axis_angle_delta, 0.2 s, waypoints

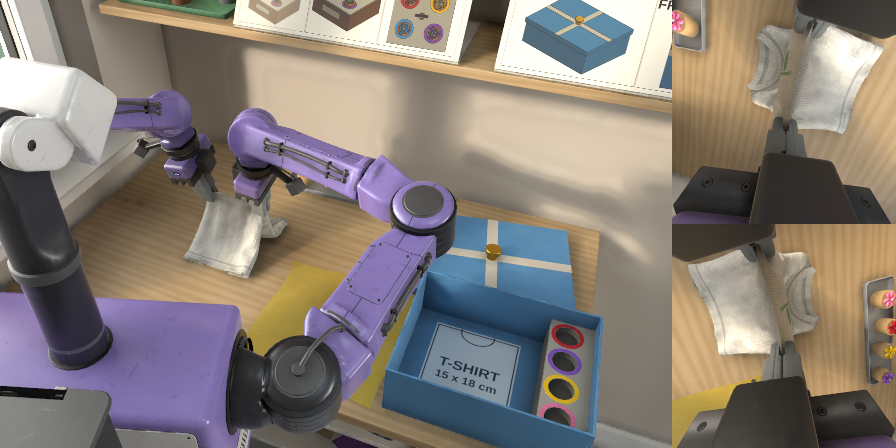R 555 -109 109, 28 5 -96, 91 -33 24, 5. L 592 4 109, 19 -20 -96, -93 26 -24, 5. Base. Camera -364 -311 841, 77 4 -64, 7 -100 1

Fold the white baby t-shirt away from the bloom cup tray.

right position: 0.9 -0.3 1.1; rotation: -0.34 -0.92 -0.17 5.8; gripper: 0.0
left position: 0.8 -0.3 1.1; rotation: -0.26 -0.95 0.17 5.9; gripper: 0.0
base: 0.0 0.0 0.0
